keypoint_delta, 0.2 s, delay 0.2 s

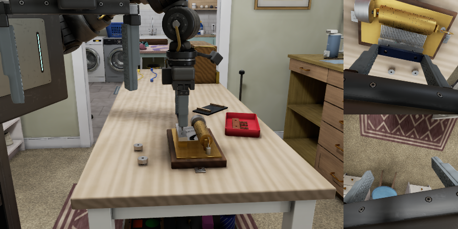R -103 67 328, 0 100 0, 89 0 46, 110. L 22 217 690, 0 100 0, 7 0 -100, 81. Camera 307, 0 30 95, 100 0 0

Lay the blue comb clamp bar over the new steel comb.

R500500500 L499501500500501506501501494
